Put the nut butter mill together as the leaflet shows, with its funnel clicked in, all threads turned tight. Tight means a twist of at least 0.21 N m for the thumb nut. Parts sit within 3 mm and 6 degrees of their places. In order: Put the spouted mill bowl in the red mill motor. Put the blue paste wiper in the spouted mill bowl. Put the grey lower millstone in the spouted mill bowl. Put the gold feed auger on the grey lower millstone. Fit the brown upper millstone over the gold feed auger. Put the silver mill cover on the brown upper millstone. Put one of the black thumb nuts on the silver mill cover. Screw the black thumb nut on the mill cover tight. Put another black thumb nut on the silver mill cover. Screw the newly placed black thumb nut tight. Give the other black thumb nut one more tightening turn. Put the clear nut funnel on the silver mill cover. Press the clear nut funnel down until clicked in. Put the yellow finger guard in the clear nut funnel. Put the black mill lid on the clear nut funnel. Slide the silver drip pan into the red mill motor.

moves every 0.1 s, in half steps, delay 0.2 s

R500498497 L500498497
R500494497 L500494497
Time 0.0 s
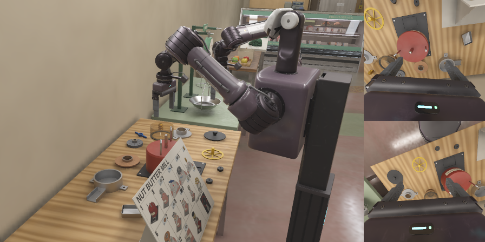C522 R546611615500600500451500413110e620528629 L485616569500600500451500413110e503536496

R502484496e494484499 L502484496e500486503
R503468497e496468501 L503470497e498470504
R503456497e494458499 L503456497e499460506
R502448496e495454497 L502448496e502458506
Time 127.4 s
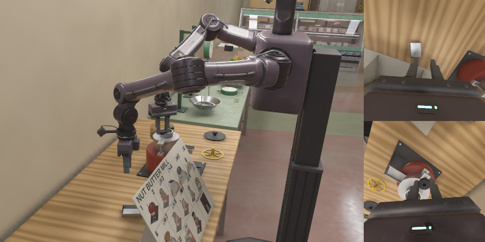C522 R483640568500600500411500455027e532534615 L454653513500600500501500600031e507552471

hold
R503500501
R503498501500498500500
hold
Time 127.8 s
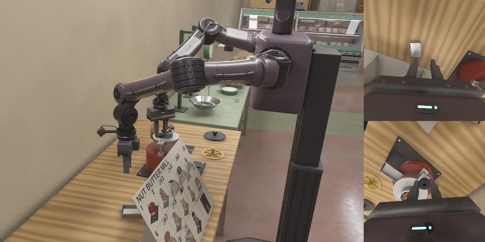C522 R482644569500600500413500452027e531537615 L454653513500600500501500600031e507551471

hold
R504504503
R504508503498500501500
hold
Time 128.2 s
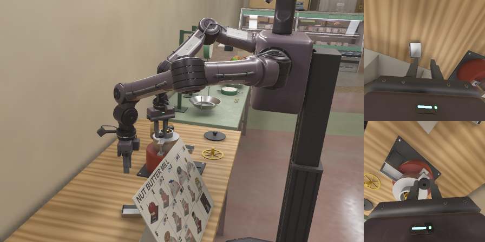C522 R482644569500600500413500451027e531537614 L454653513500600500501500600031e507551471

hold
hold
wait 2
R505498502
hold
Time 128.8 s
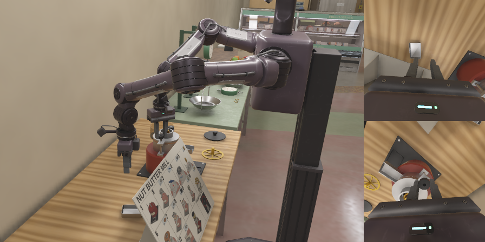C522 R482645569500600499413500451027e531538615 L454653513500600500501500600031e507551471

hold
hold
R504508503
R504514503501502502500
R504510503
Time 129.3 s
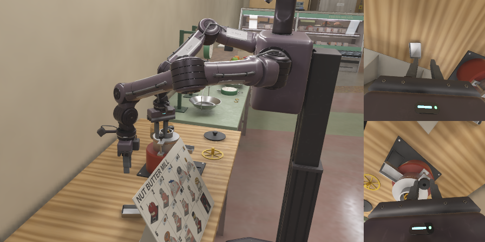C522 R482645569500600499413500451027e531538615 L454653513500600500501500600031e507551471

hold
hold
hold
R503506501
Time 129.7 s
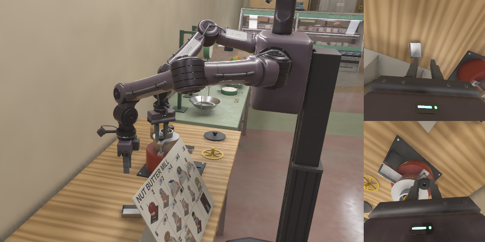C522 R482647569499600500413499451027e530539615 L454653513500600500501500600031e507551471

R503512501500508500500
R503508501500546500500
R504502503500586500500
R504502503498606501500
R505502502500610500500
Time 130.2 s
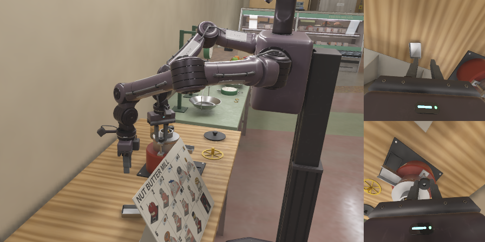C522 R482649569499600500406500465027e530542615 L454653513500600500501500600031e507551471

R505502502500610500500
R505502502500612500500
R505502502500610500500
R505502502500610500500e499522498
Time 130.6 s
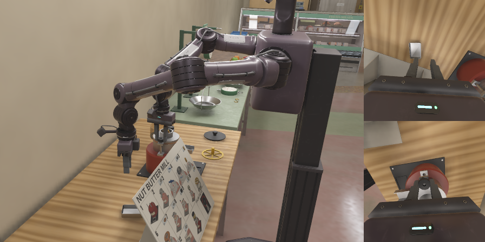C522 R482649569499600500406499534027e529549619 L454653513500600500501500600031e507551471

R505502502500610500500e497512495
R505502502500612500500e497510495
R505502502500612500500e497504493
R505502502500610500500e498504492
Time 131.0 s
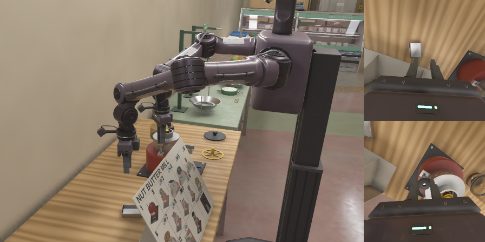C522 R482649569500600501472499596027e529553620 L454653513500600500501500600031e507551471

R505502502500610500500e498506492
R504502503500610500500e498502492
R504502503502610499500e499506487
R504502503502610499500e498510490
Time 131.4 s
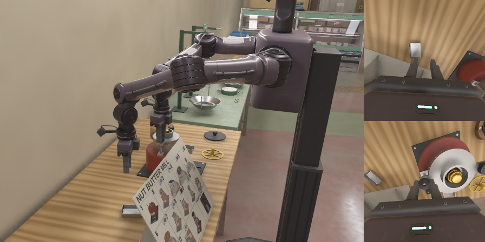C522 R482649569500600500553500585027e529553620 L454653513500600500501500600031e507550471

R504502503500610500500e499500494
R504502503500608500500e497498493
R504502503500610500500e500508496
R504502503500610500500e498508496
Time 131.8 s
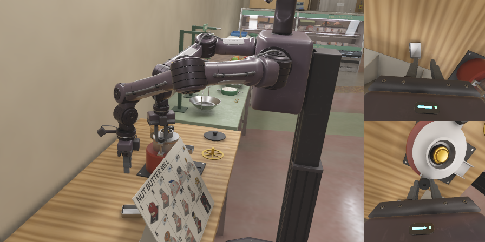C522 R482649569500600500598500517027e529553620 L454653513500600500501500600031e507551471

R504502503499610498500e499502494
R504502503500608500500e498510496
R504502503500608500500e498508496
R504502503499610498500
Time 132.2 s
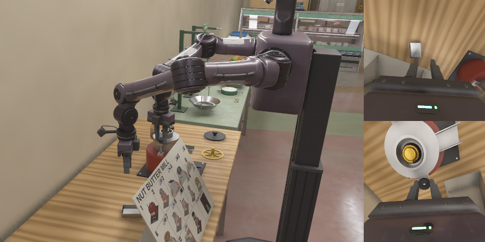C522 R482649569500600500585500447027e529553620 L454653513500600500501500600031e507552471

R504502503500610500500e499520498
R504502503500602500500
R504502503500562500500
R504502503500522500500
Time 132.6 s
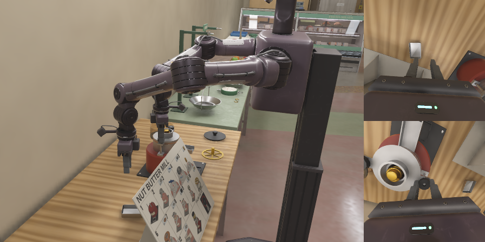C522 R482649569500600500508500400027e529556621 L454653513500600500501500600031e507551471

hold
hold
R504502503500498500511
hold
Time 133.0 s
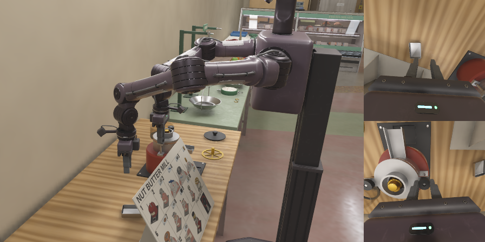C522 R482649569500600500479500402027e530558621 L454653513500600500501500600031e507551471

hold
hold
R503498501498492501500
R504498500498452501500
R504498500500410500500e495464480
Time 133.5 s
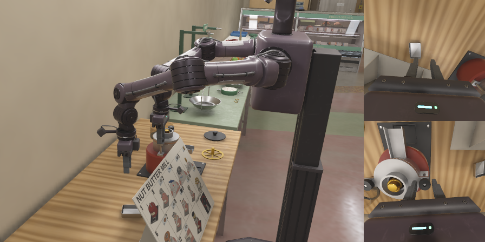C522 R482650569500600500480500402038e530558621 L454653513500600500501500600031e507551471

R504496500500390500500
R504496503500386500500
R504498503500386500500
R503498501500388500500
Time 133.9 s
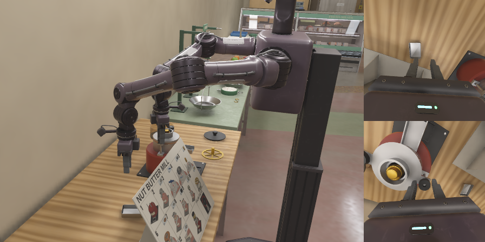C522 R482649569500600499536499407038e529552620 L454653513500600500501500600031e507551471

R503498501500388500500e501470479
R504498503498386501500
R505498502500386500500e500492487
R503498501500388500500e499504494
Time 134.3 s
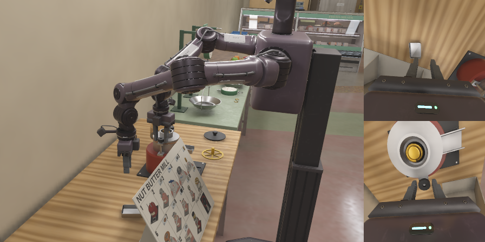C522 R482650569501600500590499457038e530546616 L454653513500600500501500600031e507551471

R504498503498388501500e499506498
R504498503498386501500e499506498
R503498501500386500500e499504494
R503498501500388500500e499504494
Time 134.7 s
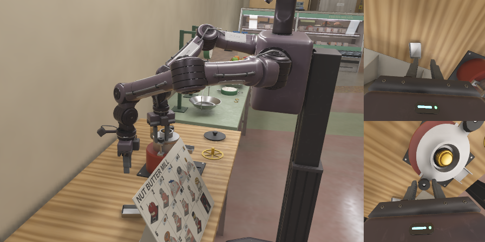C522 R482649569501600500586499550038e530544616 L454653513500600500501500600031e507551471

R503498501500388500500e499504494
R503498501498386501500e499502494
R503498501498386501500e499502494
R504498503500386500500e499504494
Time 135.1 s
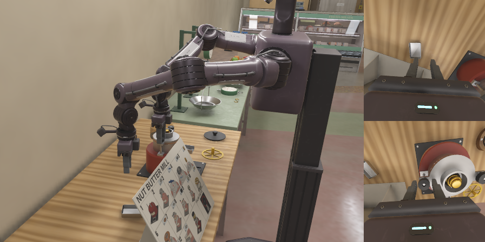C522 R482649569501600501518499598038e530544615 L454653513500600500501500600031e507551471

R504500503500386500500e499504494
R503498501498388501500e499506498
R505498502500388500500e499506498
R505498502500386500500e499504494
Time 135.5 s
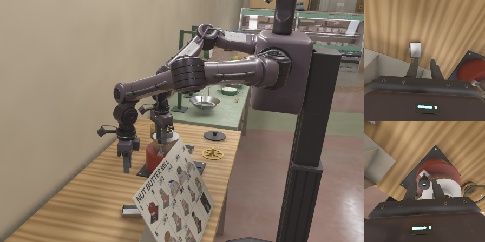C522 R482649569500600501436500577038e530543615 L454653513500600500501500600031e507551471

R503498501500386500500e500500496
R503498501500386500500e500500496
R504498500500386500500
R503498501500394500500e502484486
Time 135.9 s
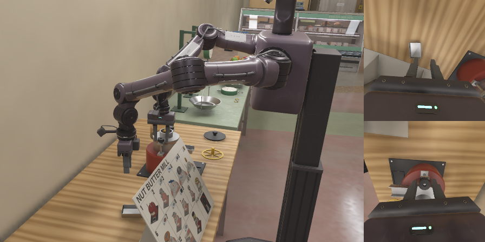C522 R482649569500600500400500501038e530543616 L454653513500600500501500600031e507552471

R504498503500436500500
R505500502500478500500
hold
hold
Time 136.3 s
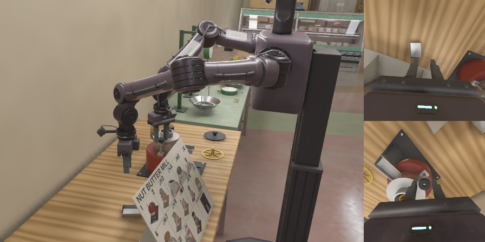C522 R482649569500600500423500436038e530540614 L454653513500600500501500600031e507551471

R503498501500502500486
hold
hold
hold
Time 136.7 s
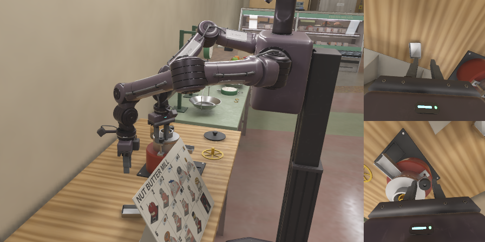C522 R482649569499600500424500435038e530540614 L454653513500600500501500600031e507551471

hold
hold
hold
hold
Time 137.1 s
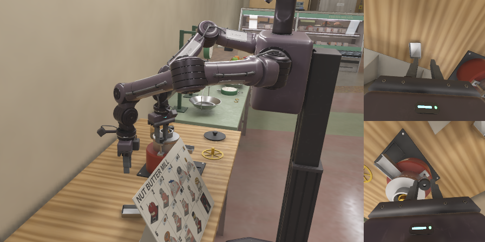C522 R482649569500600500424500435029e530540614 L454653513500600500501500600031e507551471

hold
R504498503500500500494
R504498503500508500500
R504498503500548500500
R504498503500590500500
R504498503500610500500
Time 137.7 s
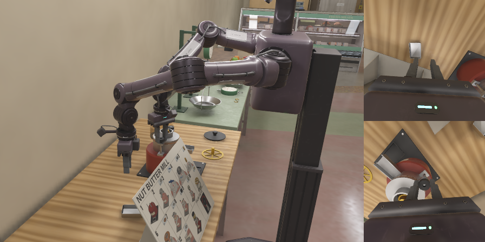C522 R482649569500600500424500435028e530540614 L454653513500600500501500600031e507551471

R504498503498614501500
R504498503500614500500
R504498503500614500500
R504498503500614500500
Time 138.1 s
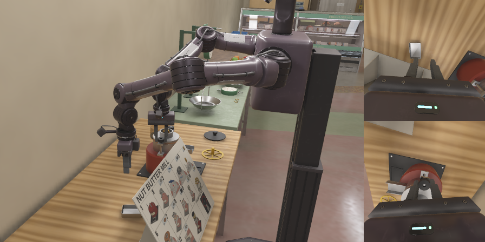C522 R482649569500600500400500508028e530547618 L454653513500600500501500600031e507551471

R505498502500614500500e499522498
R505498502500612500500e497510495
R505498502500612500500e501504493
R505498502500614500500e497502493
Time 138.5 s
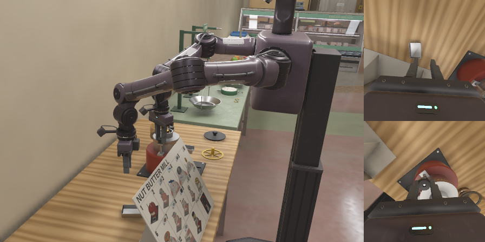C522 R482649569500600500442500581028e529553620 L454653513500600500501500600031e507552470

R505498502500614500500e497502493
R505498502500614500500e499504494
R505498502500614500500e497506495
R505498502500614500500e499502494
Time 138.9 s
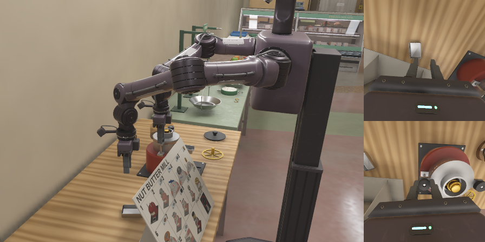C522 R482649569500600500514500599028e529553620 L454653513500600500501500600031e507551470

R505498502500614500500e497500493
R505498502500614500500e497502495
R503500501500614500500e498506492
R503500501500612500500e498504492
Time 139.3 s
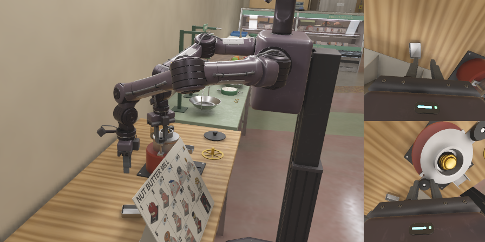C522 R482649569500600500590500544028e529554620 L454653513500600500501500600031e507551471

R503500501500612500500e499506494
R504500503500614500500e498504496
R504500503500614500500e500498496
R504500503500614500500e498506496
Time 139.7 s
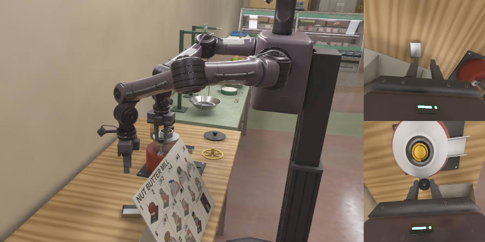C522 R482649569501600500592499460028e529554620 L454653513500600500501500600031e507551471

R504500503500614500500e498506496
R504500503500614500500
R504500503500606500500
R504500503500566500500
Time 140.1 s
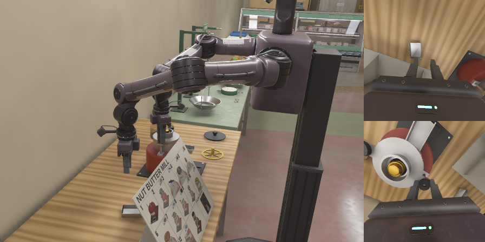C522 R482649569500600499529499404028e529554621 L454653513500600500501500600031e507551471

hold
R504498503500504500500
hold
hold
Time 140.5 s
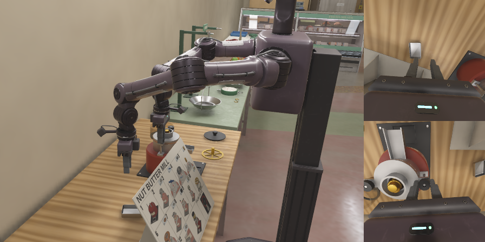C522 R482649569500600499479499402028e530558622 L454653513500600500501500600031e507551471

R504498503500500500510
hold
hold
hold
hold
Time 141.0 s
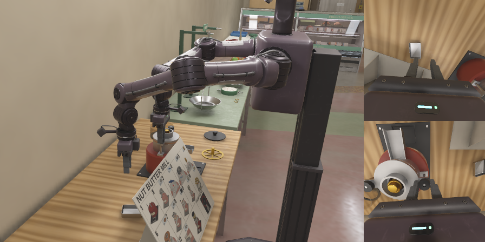C522 R482649569500600499478499402029e530558622 L454653513500600500501500600031e507551471

hold
R503500501500492500500
R503500501500450500500e498480486
R503498501500408500500
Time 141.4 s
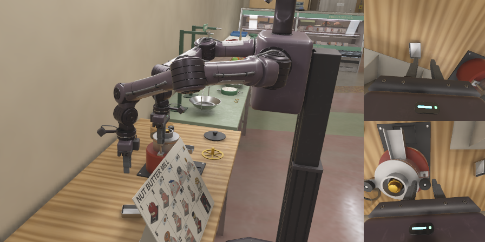C522 R482649569500600499478499402038e530558622 L454653513500600500501500600031e507551471

R504496500501390502500
R504498500500386500500
R504498503500386500500
R504498503500388500500e500466482
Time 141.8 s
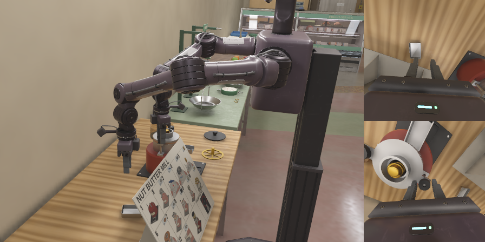C522 R482650569500600500545500411038e529553620 L454653513500600500501500600031e507551471

R503498501500386500500
R503498501500386500500
R504498503500386500500e501486488
R504498503500386500500e500498496
